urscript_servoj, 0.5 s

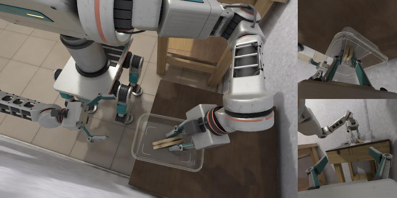R joints 70 6 -98 91 13 27 18, 350 282 482, -19 96 20, 98 20 -1, 144. L joints -34 60 70 123 140 -110 -20, 383 515 520, 18 -42 -89, 90 44 -2, 29. Torso joints 124. Camera 507 482 1064, -41 -14 -90, -28 96 -2
servoj([1.2152, 0.1097, -1.7113, 1.5880, 0.2329, 0.4680, 0.3146]) # right
rq_move(0) # right
servoj([-0.5999, 1.0456, 1.2165, 2.1441, 2.4479, -1.9232, -0.3559]) # left
rq_move(204) # left
set_torso([0.124])

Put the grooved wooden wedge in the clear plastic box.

servoj([-0.6195, 1.0621, 1.2732, 2.1448, 2.4977, -1.9549, -0.3196]) # left
rq_move(181) # left
